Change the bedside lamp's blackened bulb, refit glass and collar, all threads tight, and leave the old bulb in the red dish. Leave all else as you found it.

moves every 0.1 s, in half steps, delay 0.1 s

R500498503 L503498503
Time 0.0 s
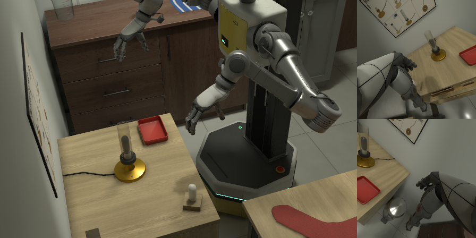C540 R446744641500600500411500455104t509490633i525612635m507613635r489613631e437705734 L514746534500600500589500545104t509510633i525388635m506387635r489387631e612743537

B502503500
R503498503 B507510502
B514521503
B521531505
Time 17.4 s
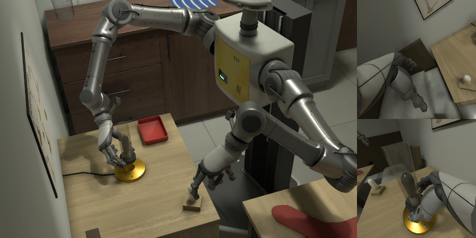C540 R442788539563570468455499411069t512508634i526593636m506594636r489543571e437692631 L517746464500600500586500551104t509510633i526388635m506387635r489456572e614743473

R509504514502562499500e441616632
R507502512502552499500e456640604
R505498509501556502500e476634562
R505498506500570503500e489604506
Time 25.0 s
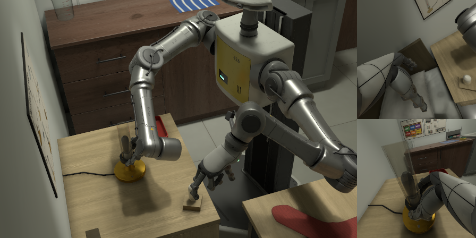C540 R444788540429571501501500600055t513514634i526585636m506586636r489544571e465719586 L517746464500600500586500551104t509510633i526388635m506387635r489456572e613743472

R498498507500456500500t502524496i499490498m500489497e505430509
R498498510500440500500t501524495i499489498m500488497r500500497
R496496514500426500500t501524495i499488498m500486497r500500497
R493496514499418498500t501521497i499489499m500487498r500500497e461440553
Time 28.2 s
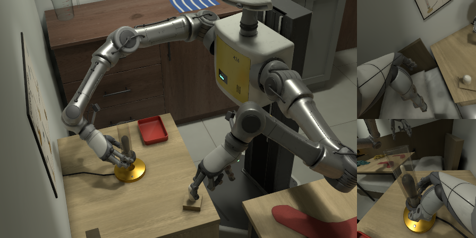C540 R442786539567570522531500405064t512511634i526591635m507592636r489544568e443710610 L517746464500600500586500551104t509510633i526388635m506387635r489456572e614743473

R501430504498512501500t500500499i500499500e507440515
R501414504498518501500t500507499i500497499m500497499r500499500e509424526
R502408506499522508500t500501500i500499500m500498500r500499500
R504410507497524518500t501503500i500496500m500495500
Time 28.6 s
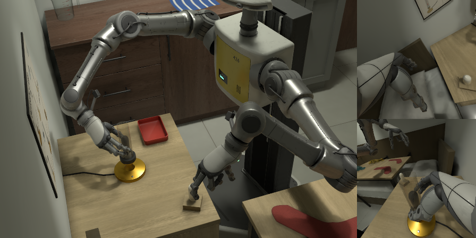C540 R442773539568571516523500403062t512512634i525590635m507590635r489544571e445695613 L517746464500600500586500551104t509510633i526388635m506387635r489456572e614743473

R505424506496522527500t500505500m500498500
R507440505497518531500t500499500i500499500r500501500
R505460503497512528500t500502500i500498500m500498500
R503478503498508523500t501504500i500495500m500494500
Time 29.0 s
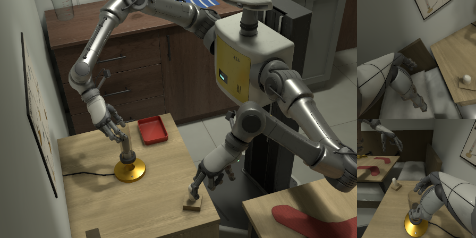C540 R442756539554584503505500400055t513516634i525587635m507587635r489543571e453672621 L517746464500600500586500551104t509510633i526388635m506387635r489456572e614743473

R501490504500504513500t501508500i500491500m500491500
R501496504499502506500t502510500i500489500m500489500
Rt502510500i500490500m500493500
Ri500495500m500495500
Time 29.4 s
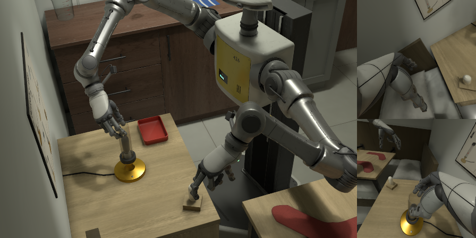C540 R442754540547588501502500400038t514523634i526577635m507577635r489544571e458665623 L517746464500600500586500551104t509510633i526388635m506387635r489456572e613743473

Rt500503499i500498499m500498499
Rt501512497i499494498m500493497r500500497
Rt501520494i499490497m500490496
R501498504t502522495r500500497
Rt502522495i499489498m500489497r500500497
R501498504t502521495r500500497
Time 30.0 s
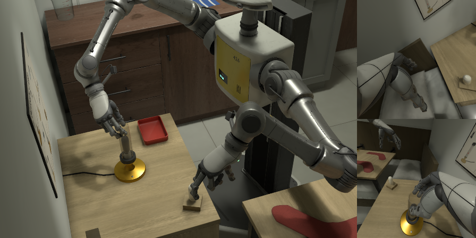C540 R442755540547588501502500400035t514525634i526575635m507576635r489544568e458665623 L517746464500600500586500551104t509510633i526388635m506387635r489456572e614743473

Rt502521495r500500497
Rt502521494m499488496r500501497
Rt502521494i498489497r500501497
R501494504t502521494r500501497
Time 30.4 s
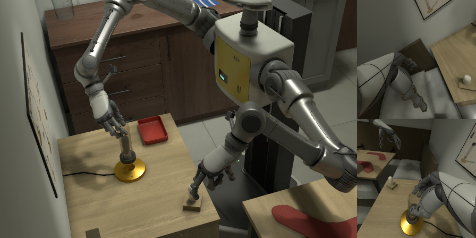C540 R442755540547588501502500400034t514525634i526575635m507576635r489544565e458665623 L517746464500600500586500551104t509510633i526388635m506387635r489456572e614743473

R501490504t502521494r500501497
R500488503t502522494
R500488503t502522495m500489497r500501499
Rt502522495
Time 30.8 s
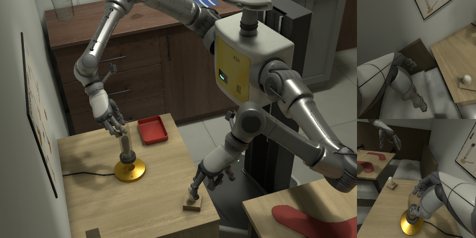C540 R442753540547588501502500400034t514525634i526575635m506575635r489546561e458665623 L517746464500600500586500551104t509510633i526388635m506387635r489456572e614743473

R503494503t502522495
Rt502522494
Rt502522494
Rt502522494
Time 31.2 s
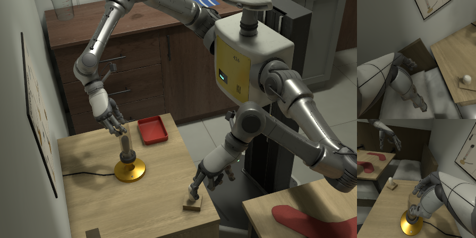C540 R442752540547588501502500400034t514524634i526575635m507575635r489546561e458664624 L517746464500600500586500551104t509510633i526388635m506387635r489456572e614743473

R500490503t502522494e499498493 L500490503e497494500
R500478503t502522494e499486493 L500478503e497482500
R503464503t502522494e498472494 L503464503e497468500
R503454503t502522494e499464496 L503454503e497458500
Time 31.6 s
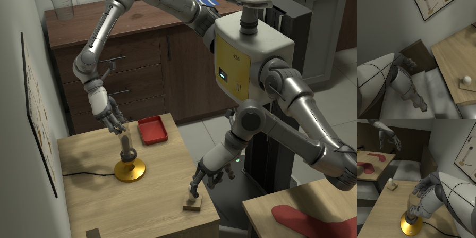C540 R442750540547588501502500400034t514525634i526575635m507575635r489546561e458662623 L517743464500600500586500551104t509510633i526388635m506387635r489456572e613741472

R501444504t502522494e502460496 L501444504e496450498
R501448504t502522494e502462496 L501448504e496454498
R500458503t502522494e498468494 L503458503e497462500
R500462503t502522494e495470494 L501462502e497464500
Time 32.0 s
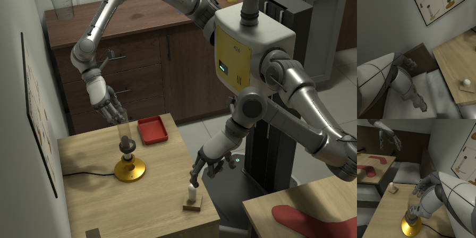C540 R442739540547588501502500400034t514525634i526575635m507575635r489546561e459652624 L517732464500600500586500551104t509510633i526388635m506387635r489456572e613731472

R501460502t502522494e496468495 L500460503e497462500
R501458504t502522494m500489496e498466494 L501458504e497462500
R501458504t502522494e498466494 L503460503e499462498
R503458503t502522494e498466494 L503458503e499462498
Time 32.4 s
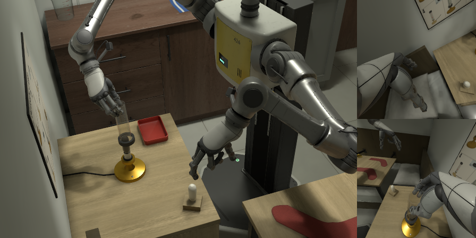C540 R442730540547588501502500400034t514525634i526575635m507575635r489546561e459644624 L517724464500600500586500551104t509510633i526388635m506387635r489456572e613722472

R501460502t502522494e496468495 L501458504e497460500
R500460503t502522494e495468494 L501460504e497462500
R501460504t502522494e496466493 L500462503e497462500
R501466504t502522494e494468492 L501468502e500468500
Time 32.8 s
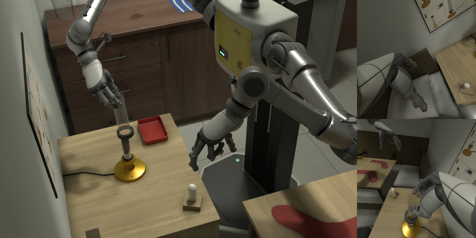C540 R442722540547588501502500400034t514524634i526575635m507575635r489546561e459636624 L517715464500600500586500551104t509510633i526388635m506387635r489456572e613714472

R501480504t502522494e494482492 L503478503e500480500
Rt502522494
Rt502522494
Rt502522494
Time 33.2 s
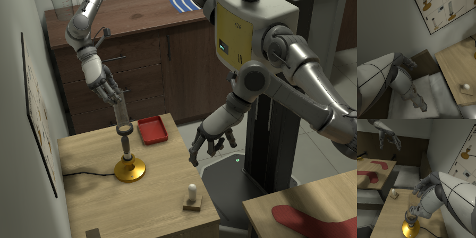C540 R442719540547588501502500400034t514524634i526575635m507575635r489546561e458630623 L517712464500600500586500551104t509510633i526388635m506387635r489456572e614709473

Rt502522494
Rt502522494
R500496510t502522494 L498500510t500497501i500503501m500503500
R499496521t502522494 L490504516500502500500t500494502m500502500r500500499
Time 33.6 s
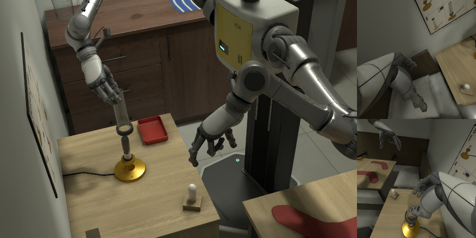C540 R442719540547588501502500400034t514524634i526575635m507575635r489546561e458630623 L517712464500600500586500551104t509510633i526388635m506387635r489456572e614709473

R496498542t502522494 L476510528500504500500t500498500i500501500m500501500
R491502564t502522494 L460518546500506500500t501496500i500503500m500503500
R486514584502504499500t502522494 L446528560500506500500i500503500m500505500
R487530597502508499500t502522494 L433534573498508501500t501496500i500505500
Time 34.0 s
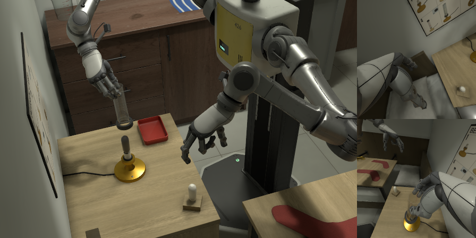C540 R441720550547588501502500400034t514524634i526575635m507575635r489546561e457628629 L510716471501600500588499548097t510505634i526392636m506391635r489456571e610709471

R488546598500510500500t502522494 L427538578500510503500t501496500i500504500m500505500e417534488
R487562594500512500500t502522494 L426540580501510502500t501496500i500504500m500505500e407544491
R487576588500516500500t502522494 L427540578501508502500t501496500i500505500m500505500e399546498
R489582587500518500500t502522494 L426540577500508500500t501496500m500505500
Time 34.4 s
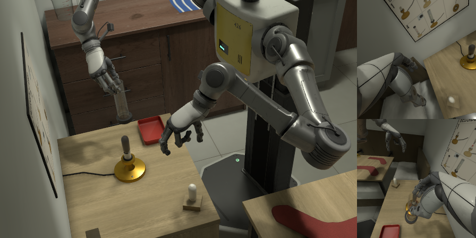C540 R438732570547588496492500400034t514524634i526575635m507575635r489546561e452628644 L494725487500600500591500542086t510500634i526397636m506397635r489456571e593714469

R489582587500518500500t502522494 L426540580500510500500t501495500i500506500m500505500
R489580587500516500500t502522494 L427538581501510502500t501495500i500504500m500505500
R491576583502516499500t502522494 L428538580501510502500t501494500i500506500m500507500
R493568573503514500500t502522494 L427540578500510503500
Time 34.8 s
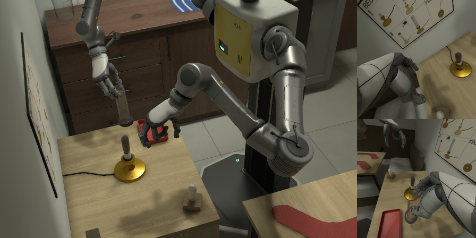C540 R435748586546588490481499402034t514524634i526575635m507575635r489546561e443636658 L479733502501600500593499536076t511495634i526403636m506403635r489456571e571723470

R495554556501512502500t502522494 L429540577500510503500t501494500i500506500m501506500
R496534539500508500500t502522494 L427540575501510502500m501505500
R499518524500504500500t502522494 L427540575501508502500t501494500i500506500m500507500
Rt502522494 L429540577501508502500
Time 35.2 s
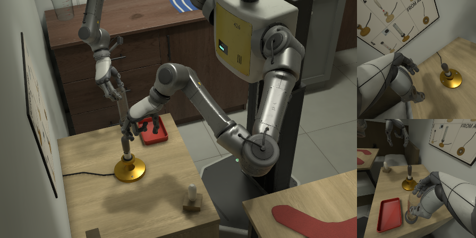C540 R433761599546588487471500404034t514524634i526575635m507575635r489546561e438645669 L461743521501600500596499529061t512488634i526410636m507411635r489456571e551731478

Rt502522494 L433538573501510502500t501496500i500505500m500505500
Rt502522494 L440534562500508503500t501496500i500505500m500504500
Rt502522494 L454526548500506503500i500505500
Rt502522494 L468516534501504502500t500499500i500501500m500501500
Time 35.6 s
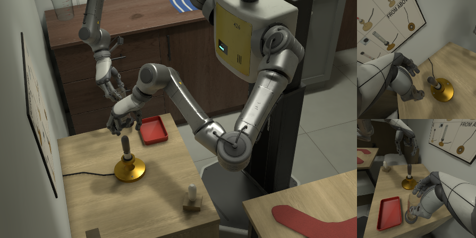C540 R433762600545588487471500404034t514524634i526575635m507575635r489546561e437645670 L446751536501600500597499523050t513483634i526416636m507417635r489456571e535736488

Rt502522494 L483510520t500492499i500504499m500504499r500500499
Rt502522494 Lt500500501i500501500m500501500r500500501
Rt502522494 Lt500499500i500502500m500501500r500500501
Rt502522494 Li500499500m500498500
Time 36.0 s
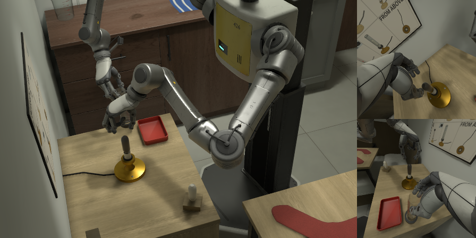C540 R433762600545588487471500404034t514524634i526575635m507575635r489546561e437645670 L443753540500600500598500522044t514479634i526419635m507420635r489456571e530737492

Rt502522494 Lm500499500
Rt502522494
Rt502522494
R503498497t502522494 L504496499
Rt502522494
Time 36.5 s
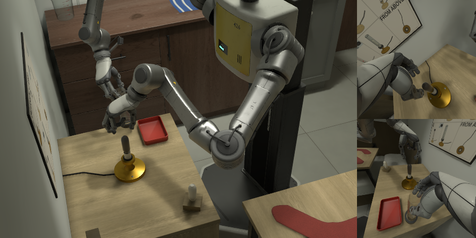C540 R433762600545588487471500404034t514524634i526575635m507575635r489546561e437645670 L443753539500600501598500522045t514480634i526418635m507418635r489456572e530737491

Rt502522494
Rt502522494
Rt502522494
Rt502522494 Le500492497
Rt502522494 Le502454475
